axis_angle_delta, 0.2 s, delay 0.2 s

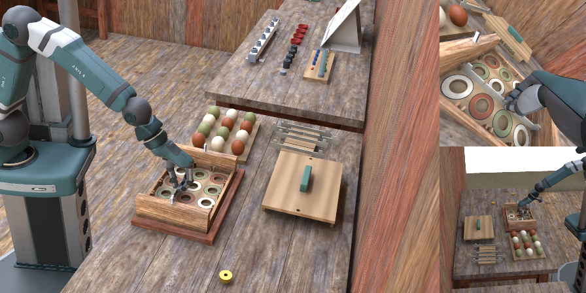R 193 519 43, 3 -1 -100, 23 97 0, 0, tips 15 40 125, 21 54 126, 4 55 125. Base. Camera 1260 652 858, -84 -2 -54, -6 100 6

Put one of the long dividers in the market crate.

position: 0.0 -0.1 2.7; rotation: 0.39 -0.80 -0.45 0.1; gripper: 0.0; thumb: 0.1 1.1 -0.5; index: -0.1 -0.8 -0.3; middle: 0.0 -0.3 -0.1
base: 0.0 0.0 0.0
